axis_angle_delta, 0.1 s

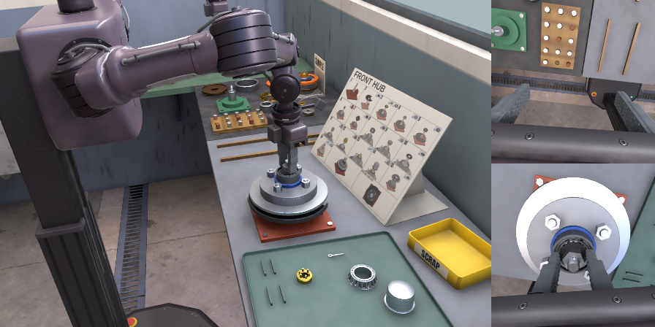R 460 -113 154, 0 0 -100, 25 -97 0, 33. L 403 435 344, 0 0 -100, 0 -100 0, 110. Base. Camera 199 -1010 705, 15 85 -50, 98 -21 -7

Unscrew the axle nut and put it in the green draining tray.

right position: 0.0 0.0 0.0; rotation: 0.00 0.00 -1.00 26.0
left position: 0.0 0.0 0.0; rotation: -0.34 0.93 -0.12 0.1
base: 0.0 0.0 0.0
